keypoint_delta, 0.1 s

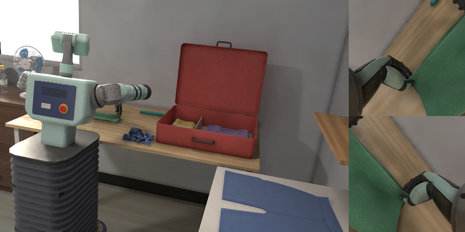R -335 718 2123, 0 100 0, 16 0 99, 8, tips 13 31 104, 18 51 105, 3 51 105. L -544 717 2178, 0 100 0, -34 0 -94, 12, tips 13 -27 104, 18 -52 105, 4 -52 105. Base. Camera 748, 2 31 95, 100 -8 0

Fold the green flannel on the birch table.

R501500503497500485502500517t500491501i500504500m500505500 L501500503496499490503499511t499505500i500496500m500496500 B500500500
